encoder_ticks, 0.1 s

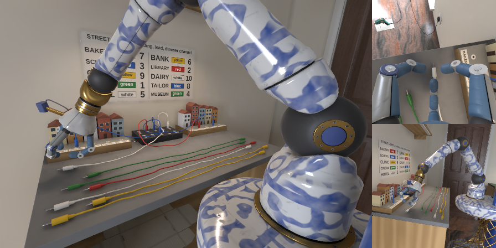R joints -38 37 -8 96 46 30 33, 532 378 56, 21 46 -86, 80 -59 -12, 32, tips 0 -25 133, 20 11 132, -20 11 133. Torso joints 492. Base. Camera -44 341 279, 80 -55 -25, -56 -83 4
1618,2465,1956,3135,2576,2384,2426,32,0,-25,133,20,11,132,-20,11,133,492,0,0,2048

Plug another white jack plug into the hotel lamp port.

1568,2484,1879,3100,2562,2457,2633,25,0,-24,132,17,10,131,-17,10,131,492,0,0,2048
